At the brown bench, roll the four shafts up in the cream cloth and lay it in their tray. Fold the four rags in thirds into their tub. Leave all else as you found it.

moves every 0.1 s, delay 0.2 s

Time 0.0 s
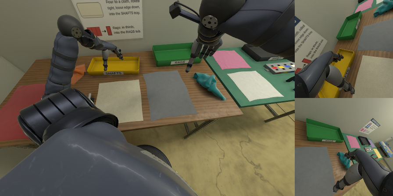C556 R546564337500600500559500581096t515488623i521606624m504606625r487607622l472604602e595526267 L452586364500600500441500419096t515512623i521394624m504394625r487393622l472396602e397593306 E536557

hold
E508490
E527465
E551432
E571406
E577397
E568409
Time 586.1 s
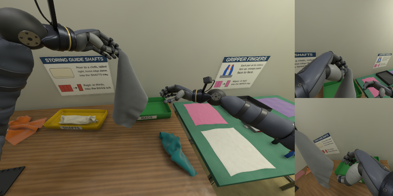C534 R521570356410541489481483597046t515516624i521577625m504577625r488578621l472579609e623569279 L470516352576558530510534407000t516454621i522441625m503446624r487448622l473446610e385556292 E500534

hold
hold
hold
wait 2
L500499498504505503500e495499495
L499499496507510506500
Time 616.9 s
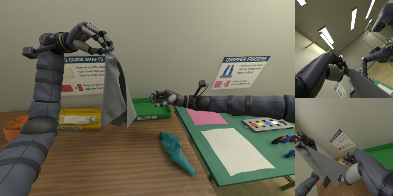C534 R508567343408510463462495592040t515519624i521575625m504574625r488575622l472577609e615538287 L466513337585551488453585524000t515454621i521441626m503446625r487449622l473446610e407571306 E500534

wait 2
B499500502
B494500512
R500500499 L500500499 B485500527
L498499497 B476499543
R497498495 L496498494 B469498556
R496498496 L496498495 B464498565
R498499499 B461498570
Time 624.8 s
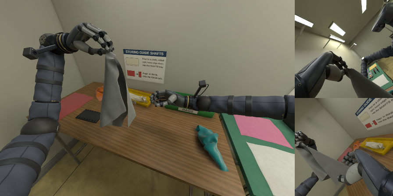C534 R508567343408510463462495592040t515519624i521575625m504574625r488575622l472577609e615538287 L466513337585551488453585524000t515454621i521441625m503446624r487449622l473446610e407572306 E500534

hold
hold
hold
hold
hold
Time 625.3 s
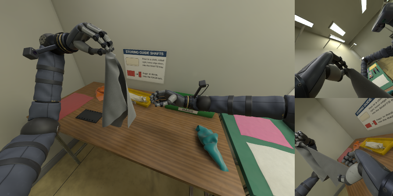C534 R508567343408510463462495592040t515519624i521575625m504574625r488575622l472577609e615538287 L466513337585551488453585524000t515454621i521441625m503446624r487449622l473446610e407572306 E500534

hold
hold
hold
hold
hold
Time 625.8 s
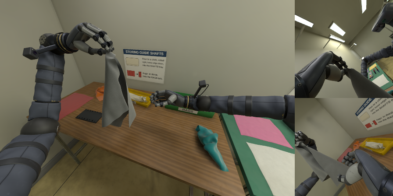C534 R508567343408510463462495592040t515519624i521575625m504574625r488575622l472577609e615538287 L466513337585551488453585524000t515454621i521441625m503446624r487449622l473446610e407572306 E500534

hold
hold
hold
hold
hold
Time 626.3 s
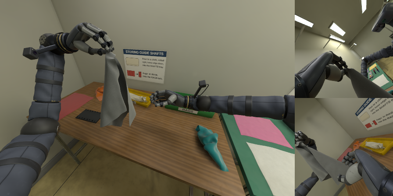C534 R508567343408510463462495592040t515519624i521575625m504574625r488575622l472577609e615538287 L466513337585551488453585524000t515454621i521441625m503446624r487449622l473446610e407572306 E500534

hold
R500500500500501500500 L500499500500499500500
R501501500 L501499500500498500500
R502502499500502500500 L501500500500496500500
R502503498500504500500 L502500500500495500500
R502503498500505500500 L502499500500493500500
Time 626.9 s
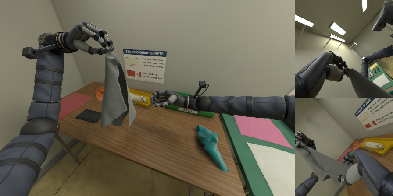C534 R508567343407510464463495593040t515519624i521575625m504574625r488575622l472577609e615539286 L467513337585551491452585522000t515454621i521441625m503446624r487449622l473446610e406572306 E500534

R503504497499506500500 L503499499500491500500
R504504497499507501500 L504499500500490500500
R504506497500508501500 L504499500500489500500
R504506497500509500500 L505499500500488501500
R504506497499509500500 L505499500500487500500
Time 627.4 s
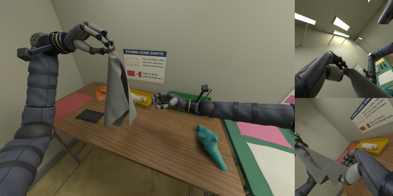C534 R510569343404509474473496596040t515519624i521575625m504574625r488575622l472577609e619543283 L468513338586551503449585515000t515454621i521441625m503447624r487449622l473446610e403574303 E500534

R505506496499508500500 L505499500500487500500
R504506496500508500500 L505499499500488500500
R501506496500507500500 L505499500500489500500
R499505496 L504499500500491500500
R503503498500504500500e497551487 L503499501500493500500
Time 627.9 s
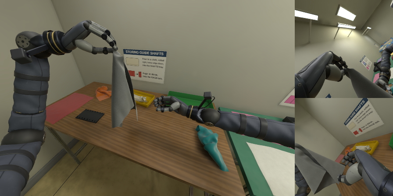C534 R512572342401510489489496599040t515519624i521575625m504574625r488575622l472577609e625559277 L471512339583552522446584503000t515453621i521441625m503447624r487449622l473446610e397576299 E500534

R504502499500505500500 L502500501500494500500m501507497
R506504499499506501500 L502500500500494500500
R505502499500506501500 L503499499500493500500e490495493
R503504497500507501500 L505498500500489501500l500501500
R503507496500509500500 L505498500500486501500
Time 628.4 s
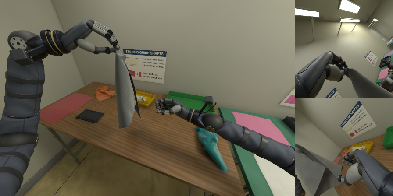C534 R513575341400509498498497600040t515519624i521575625m504574625r488575622l472577609e624585269 L473512339578552534446584495000t515453621i521441625m504447624r487449622l473446610e392575296 E500534

R504508496500511500500 L506499500500484500500
R504508497499511501500 L507499500500484500500
R504508497499511501500 L507499500500484500500t503479489
R504507496500511501500 L507498500500485500500
R503507496500510500500 L507498500500486501500
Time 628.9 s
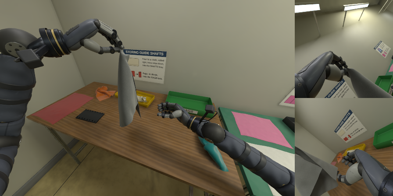C534 R515579340402509517517498599040t515519624i521575625m504574625r488575622l472577609e618604261 L475512341566553554449584480000t516453621i522441625m504447624r487449622l473447610e385569291 E500534

R503507496499509500500 L506498501500486501500
R503506497499508500500 L506499501500487500500
R503505497500508501500 L506499501500488500500
R502505497500507501500 L505499501500489501500
R502505498500506500500 L505499500501490501500
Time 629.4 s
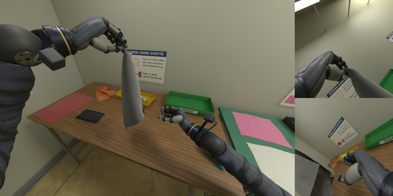C534 R518582338406509533533499594040t515519624i521575625m504574625r488575622l472577609e610616254 L478511342550554568455583468000t516453621i522441626m504447624r487449622l473447610e387563294 E500534

R502504498500505500500 L504499500501492500500i498519493
R502502498499504500500 L503499500500494500500
R501502499499503500500 L501500501500496500500
R500501500500502500500 L501500500500497500500t504478489i500519492m501507497r500501500
hold
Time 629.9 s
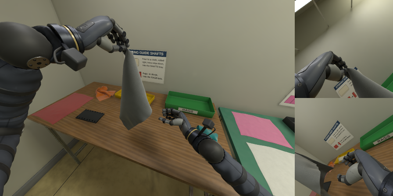C534 R519584338409509541542500591040t515519624i521575625m504574625r488575622l472577609e605621251 L480511342541553574459583463000t515454621i520441626m504448624r487449622l473447610e390560297 E500534

Ll500501500
R500500499 Lt502478488i497519492
L501499500t502478488m500508496
hold
L500500500
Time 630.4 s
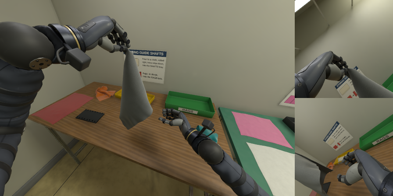C534 R519584338410509542542500591040t515519624i521575625m504574625r488575622l472577609e605622250 L480511342539553575460583462000t516453621i522441626m504447625r487450622l472448610e391560297 E500534

hold
hold
hold
hold
hold
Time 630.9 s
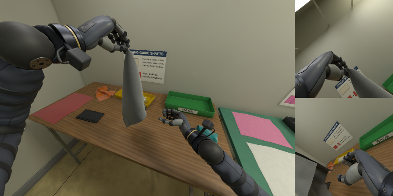C534 R519584338410509542542500591040t515519624i521575625m504574625r488575622l472577609e605622250 L480511342539553575459583462000t515453621i521441626m503447624r487450622l472448610e391560297 E500534

hold
hold
hold
hold
hold
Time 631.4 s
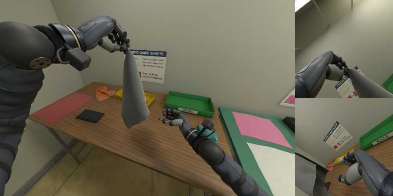C534 R519584338410509542542500591040t515519624i521575625m504574625r488575622l472577609e605622250 L480511342539554575459583462000t515453621i521441626m503447624r487450622l472448610e391560297 E500534

hold
hold
hold
hold
hold
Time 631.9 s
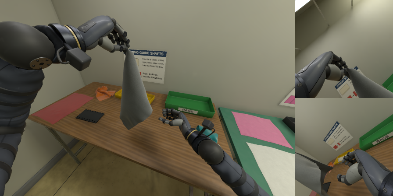C534 R519584338410509542542500591040t515519624i521575625m504574625r488575622l472577609e605622250 L480511342539554575459583462000t515453621i521441626m503447624r487450622l472448610e391560297 E500534

hold
hold
hold
hold
hold
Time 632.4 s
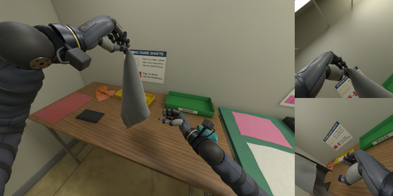C534 R519584338410509542542500591040t515519624i521575625m504574625r488575622l472577609e605622250 L480511342539554575459583462000t515453621i521441626m503447624r487450622l472448610e391560297 E500534

hold
hold
hold
hold
hold
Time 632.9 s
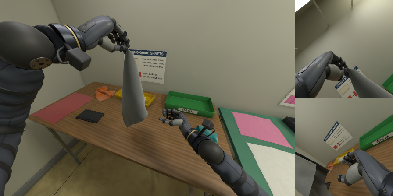C534 R519584338410509542542500591040t515519624i521575625m504574625r488575622l472577609e605622250 L480511342539554575459583462000t515453621i521441626m503447624r487450622l472448610e391560297 E500534

hold
hold
hold
hold
hold
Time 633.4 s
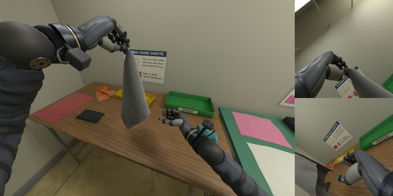C534 R519584338410509542542500591040t515519624i521575625m504574625r488575622l472577609e605622250 L480511342539554575459583462000t515453621i521441626m503447624r487450622l472448610e391560297 E500534

hold
hold
hold
hold
hold
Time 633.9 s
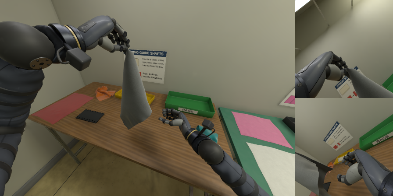C534 R519584338410509542542500591040t515519624i521575625m504574625r488575622l472577609e605622250 L480511342539554575459583462000t515453621i521441626m503447624r487450622l472448610e391560297 E500534

hold
hold
hold
hold
hold
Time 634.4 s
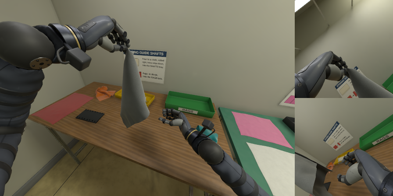C534 R519584338410509542542500591040t515519624i521575625m504574625r488575622l472577609e605622250 L480511342539554575459583462000t515453621i521441626m503447624r487450622l472448610e391560297 E500534

hold
hold
hold
hold
hold
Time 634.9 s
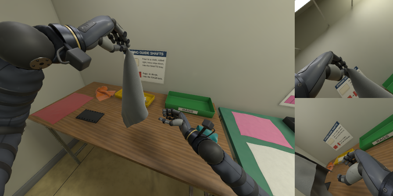C534 R519584338410509542542500591040t515519624i521575625m504574625r488575622l472577609e605622250 L480511342539554575459583462000t515453621i521441626m503447624r487450622l472448610e391560297 E500534

hold
hold
hold
hold
hold
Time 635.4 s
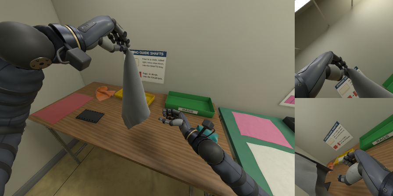C534 R519584338410509542542500591040t515519624i521575625m504574625r488575622l472577609e605622250 L480511342539554575459583462000t515453621i521441626m503447624r487450622l472448610e391560297 E500534

hold
hold
hold
hold
hold
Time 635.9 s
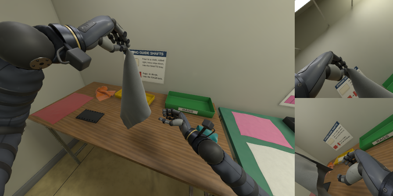C534 R519584338410509542542500591040t515519624i521575625m504574625r488575622l472577609e605622250 L480511342539554575459583462000t515453621i521441626m503447624r487450622l472448610e391560297 E500534

hold
hold
hold
hold
hold
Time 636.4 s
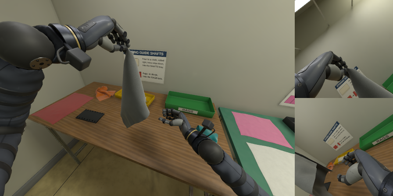C534 R519584338410509542542500591040t515519624i521575625m504574625r488575622l472577609e605622250 L480511342539554575459583462000t515453621i521441626m503447624r487450622l472448610e391560297 E500534

hold
hold
hold
hold
hold
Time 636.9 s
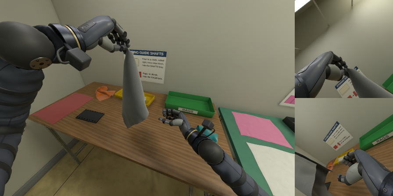C534 R519584338410509542542500591040t515519624i521575625m504574625r488575622l472577609e605622250 L480511342539554575459583462000t515453621i521441626m503447624r487450622l472448610e391560297 E500534

hold
hold
hold
hold
hold
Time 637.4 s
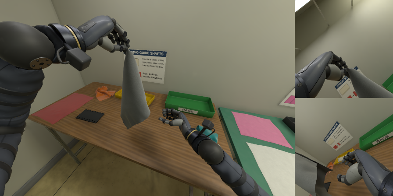C534 R519584338410509542542500591040t515519624i521575625m504574625r488575622l472577609e605622250 L480511342539554575459583462000t515453621i521441626m503447624r487450622l472448610e391560297 E500534

hold
hold
hold
hold
hold
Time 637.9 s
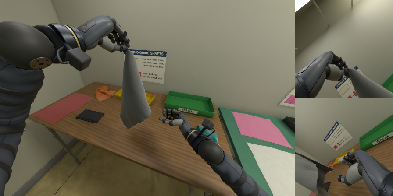C534 R519584338410509542542500591040t515519624i521575625m504574625r488575622l472577609e605622250 L480511342539554575459583462000t515453621i521441626m503447624r487450622l472448610e391560297 E500534

hold
hold
hold
hold
hold
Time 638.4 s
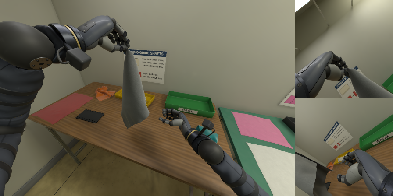C534 R519584338410509542542500591040t515519624i521575625m504574625r488575622l472577609e605622250 L480511342539554575459583462000t515453621i521441626m503447624r487450622l472448610e391560297 E500534

hold
hold
hold
hold
hold
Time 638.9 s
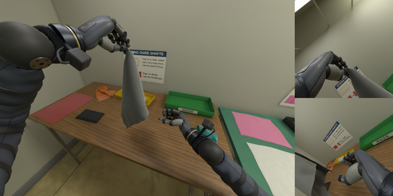C534 R519584338410509542542500591040t515519624i521575625m504574625r488575622l472577609e605622250 L480511342539554575459583462000t515453621i521441626m503447624r487450622l472448610e391560297 E500534

hold
hold
hold
hold
hold
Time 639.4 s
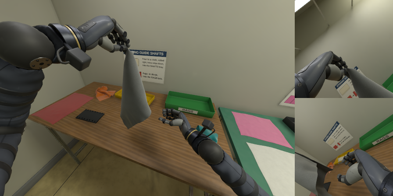C534 R519584338410509542542500591040t515519624i521575625m504574625r488575622l472577609e605622250 L480511342539554575459583462000t515453621i521441626m503447624r487450622l472448610e391560297 E500534

hold
hold
hold
hold
hold
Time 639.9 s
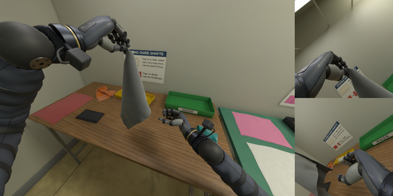C534 R519584338410509542542500591040t515519624i521575625m504574625r488575622l472577609e605622250 L480511342539554575459583462000t515453621i521441626m503447624r487450622l472448610e391560297 E500534

hold
hold
hold
hold
hold
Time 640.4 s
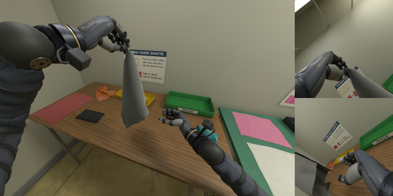C534 R519584338410509542542500591040t515519624i521575625m504574625r488575622l472577609e605622250 L480511342539554575459583462000t515453621i521441626m503447624r487450622l472448610e391560297 E500534

hold
hold
hold
hold
hold
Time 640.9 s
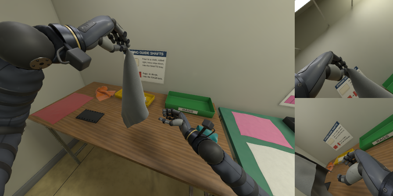C534 R519584338410509542542500591040t515519624i521575625m504574625r488575622l472577609e605622250 L480511342539554575459583462000t515453621i521441626m503447624r487450622l472448610e391560297 E500534

hold
hold
hold
hold
hold
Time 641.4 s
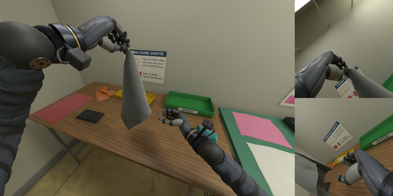C534 R519584338410509542542500591040t515519624i521575625m504574625r488575622l472577609e605622250 L480511342539554575459583462000t515453621i521441626m503447624r487450622l472448610e391560297 E500534

hold
hold
hold
hold
hold
